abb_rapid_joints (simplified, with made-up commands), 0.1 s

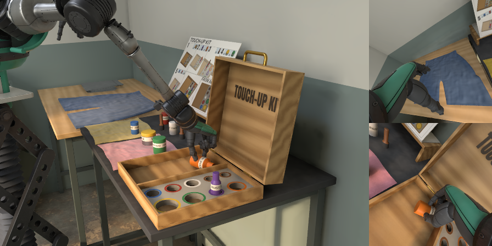R joints -37 99 -18 84 30 5 75, 360 -584 53, 1 0 -100, 99 -10 1, 12, tips 15 28 124, 15 66 125, 6 44 75, -10 40 66, -22 39 60. L joints 67 71 -48 116 -112 82 -141, 479 287 383, 0 0 -100, -100 1 0, 96, tips 15 12 123, 21 -106 124, 4 -106 125, -13 -107 122, -28 -104 102. Torso joints 385. Base. Camera -451 -1261 509, 70 64 -31, 66 -75 -3
T_ROB_R: MoveAbsJ [-36.9,99.5,-17.6,84.3,29.5,5.1,74.6], v10, fine, tool0;
T_ROB_R: g_MoveTo 11.9;
T_ROB_R: Set_thumb [15.2,27.8,124.2];
T_ROB_R: Set_index [15.2,65.6,125.3];
T_ROB_R: Set_middle [5.9,43.9,74.7];
T_ROB_R: Set_ring [-9.9,40.2,66.4];
T_ROB_R: Set_little [-21.5,39.3,60.0];
T_ROB_L: MoveAbsJ [67.4,70.8,-48.1,116.1,-112.4,82.3,-140.6], v10, fine, tool0;
T_ROB_L: g_MoveTo 96.0;
T_ROB_L: Set_thumb [15.1,12.0,123.1];
T_ROB_L: Set_index [21.1,-105.6,124.2];
T_ROB_L: Set_middle [4.0,-106.2,125.3];
T_ROB_L: Set_ring [-12.6,-106.9,121.5];
T_ROB_L: Set_little [-28.1,-104.4,102.2];
Set_torso [385.2];
Set_base [0.0,0.0,0.0];

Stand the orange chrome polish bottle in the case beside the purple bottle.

T_ROB_R: MoveAbsJ [-28.2,98.8,-26.1,86.0,30.4,4.5,72.5], v400, fine, tool0;
T_ROB_R: g_MoveTo 11.4;
T_ROB_R: Set_thumb [14.8,27.1,124.4];
T_ROB_R: Set_index [15.0,64.8,125.2];
T_ROB_R: Set_middle [5.8,43.9,74.8];
T_ROB_R: Set_ring [-9.3,40.2,66.0];
T_ROB_R: Set_little [-21.4,39.3,60.1];
Set_base [0.0,0.1,0.0];
